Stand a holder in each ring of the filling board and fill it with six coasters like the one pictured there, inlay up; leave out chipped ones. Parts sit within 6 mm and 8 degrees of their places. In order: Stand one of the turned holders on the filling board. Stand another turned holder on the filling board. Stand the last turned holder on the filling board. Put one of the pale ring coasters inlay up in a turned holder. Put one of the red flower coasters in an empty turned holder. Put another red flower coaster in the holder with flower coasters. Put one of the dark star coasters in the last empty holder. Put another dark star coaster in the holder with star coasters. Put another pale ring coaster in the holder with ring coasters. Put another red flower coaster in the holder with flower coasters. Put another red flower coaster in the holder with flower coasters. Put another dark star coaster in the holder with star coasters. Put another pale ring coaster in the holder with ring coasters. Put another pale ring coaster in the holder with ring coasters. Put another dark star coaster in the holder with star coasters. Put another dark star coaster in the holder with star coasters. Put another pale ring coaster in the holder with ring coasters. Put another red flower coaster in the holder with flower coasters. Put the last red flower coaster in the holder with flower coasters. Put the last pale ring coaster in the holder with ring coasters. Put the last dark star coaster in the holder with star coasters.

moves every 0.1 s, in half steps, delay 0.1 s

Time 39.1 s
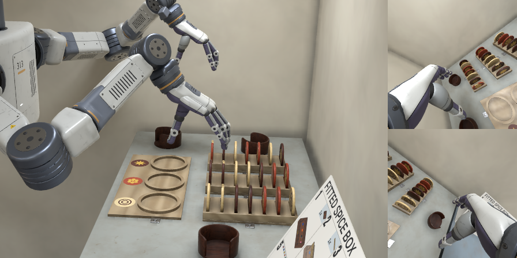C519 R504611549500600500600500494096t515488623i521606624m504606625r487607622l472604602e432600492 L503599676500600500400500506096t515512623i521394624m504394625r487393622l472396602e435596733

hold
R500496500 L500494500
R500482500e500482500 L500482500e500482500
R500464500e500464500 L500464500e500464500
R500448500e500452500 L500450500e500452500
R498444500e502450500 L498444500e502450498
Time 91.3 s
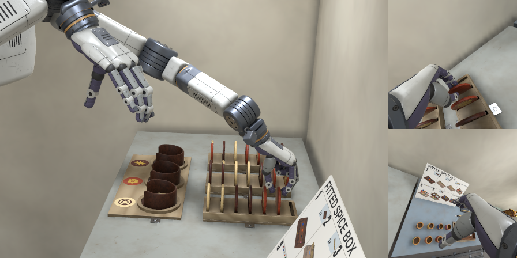C519 R469573485500600500590500456096t515488623i521606624m504606625r487607622l472604602e381561460 L558658585500600501400500506015t515468624i524438625m507438625r490460566l479461559e476587642

hold
hold
Lt500496500i500505500m500505500
hold
Li500506500m500505500
Lt500497501i499506500m500506500
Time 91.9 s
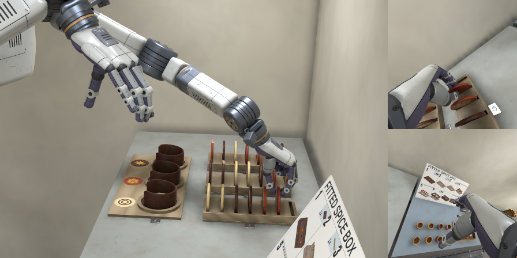C519 R469573485500600500590500456096t515488623i521606624m504606625r487607622l472604602e381561460 L558658584500600501400500506008t515465624i524442626m507442625r490460566l479461559e476588642

Lt500497501i499506500m500505500
Lt500501500m500506500
Lt501494498i499503499m499502499r500500499
Lt501488496i499504498m499504497r500500497l500500498
Lt502483494i499506497m499505496
L498500500r500500497l501500497
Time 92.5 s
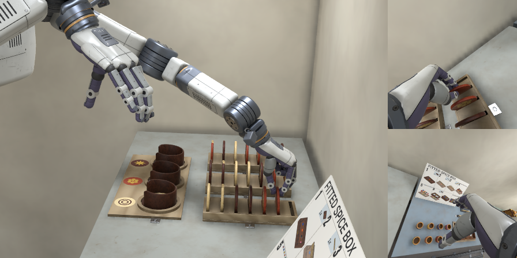C519 R469573485500600500590500456096t515488623i521606624m504606625r487607622l472604602e381561460 L558658584500600501400500506003t515464625i523446626m506446626r490460565l479461559e476587642

L498492500i498508497m499507497r500500497
L500480500t501486495l501499498
L502452500m500508496r500500497l500500498
L500418500
L489402507499504496500r499500497l500500498e513464552
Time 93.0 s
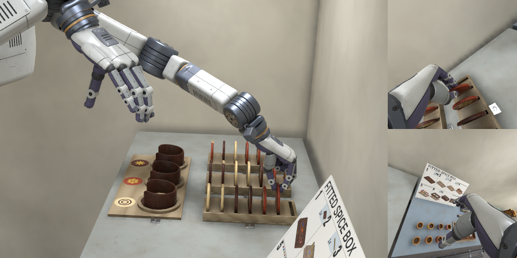C519 R469573485500600500590500456096t515488623i521606624m504606625r487607622l472604602e381561460 L558653584500600501400500506002t515463624i523446626m506446626r491460561l479460555e476586644

L469404516498508490500e503468580
L442434533495516481500r500499498l500499498e484484611
L417468547493524471500
L394496561493528465500
L380506566492530461500r499499499l500499499
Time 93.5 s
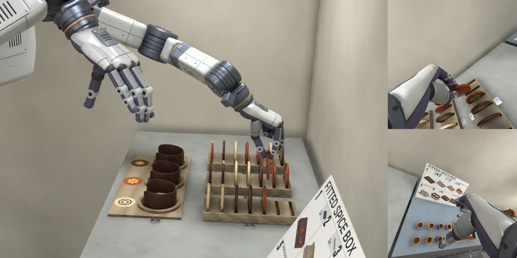C519 R469573485500600500590500456096t515488623i521606624m504606625r487607622l472604602e380561460 L548634590514599497402514516002t515463624i523446626m507446625r490459557l478459552e474581667

L374506566490526459500
L372508566488518460500e417486613
L372510566486510458500r500498499e420484594
L376512565486502458500e429488571
L376518563486496458500
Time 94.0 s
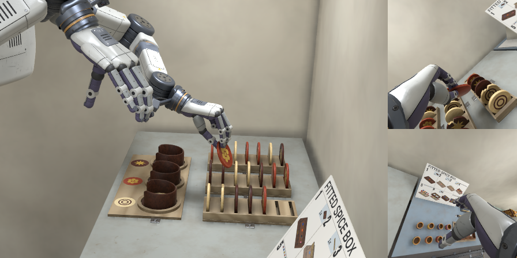C519 R469573485500600500590500456096t515488623i521606624m504606625r487607622l472604602e380561460 L517635607547587484418550530002t515463624i523446626m507446625r490458556l478458551e454579699

L374526564488490458500
L377534561490480457500
L380544558490472457500
L391552551490470459500e444592473
L413560540493472465500e450590463
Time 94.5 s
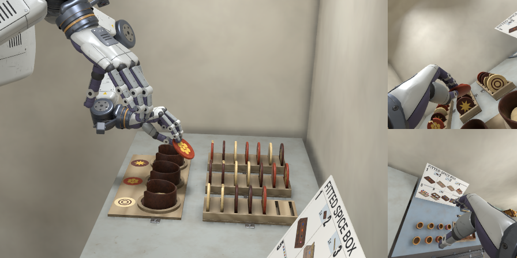C519 R469573485500600500590500456096t515488623i521606624m504606625r487607622l472604602e380561460 L487640623577562484440579514002t515463624i523446626m507446625r490457556l478458551e438587705

L442558524495478472500
L471550509498486484500
L490534502500492492500
L500518500
hold
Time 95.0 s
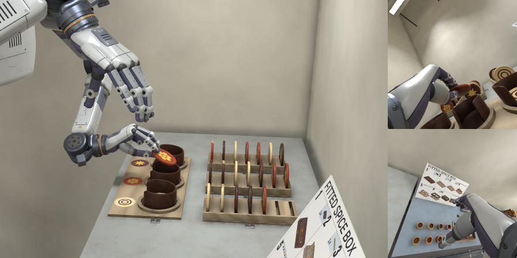C519 R469573485500600500590500456096t515488623i521606624m504606625r487607622l472604602e381561460 L475651629590544495456590502002t515463624i523446626m507446625r490457556l478458551e429604697

hold
hold
L500506500
L500516500
L500528500
L500534500
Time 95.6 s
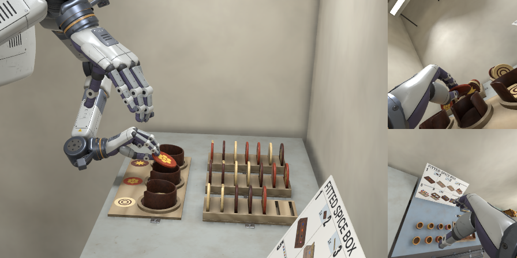C519 R469573485500600500590500456096t515488623i521606624m504606625r487607622l472604602e381561460 L475653629590544496456590502002t515463624i523446626m507446625r490457556l478458551e429605696

L500536500500500498500
L500534500
L502530500
L502524500
L504518499
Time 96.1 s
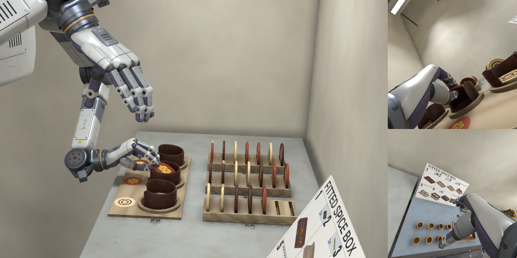C519 R469573485500600500590500456096t515488623i521606624m504606625r487607622l472604602e381561460 L475662629590543496457590502002t515463624i523446626m507446625r490457556l478458551e427609692

L504510499
L502504500
hold
hold
Lt501493498i500504499m499504498
L500502500500500502500t500499500i500501500m500501500
